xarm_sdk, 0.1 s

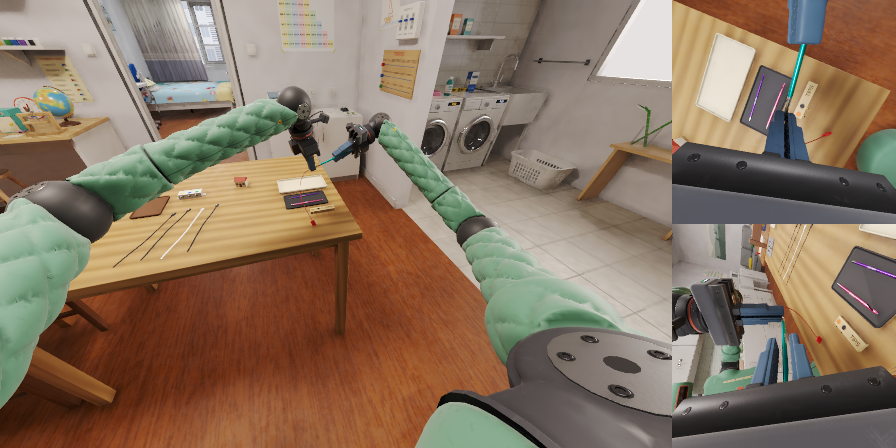R 833 -354 197, -17 92 -34, 47 -23 -85, 16. L 827 -261 179, 26 -25 -93, -97 -7 -25, 3. Camera 143 -41 486, 72 -33 -61, -41 -91 0
right.set_servo_cartesian([832.8, -354.2, 196.8, -111.8, -23.3, 19.3])
right.set_gripper_position(121)
left.set_servo_cartesian([826.8, -260.8, 178.6, -165.2, -15.2, -90.1])
left.set_gripper_position(23)

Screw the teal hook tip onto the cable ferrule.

right.set_servo_cartesian([831.4, -353.9, 198.7, -127.7, -48.1, 36.5])
left.set_servo_cartesian([826.7, -260.9, 178.7, -165.2, -15.2, -90.1])
left.set_gripper_position(2)
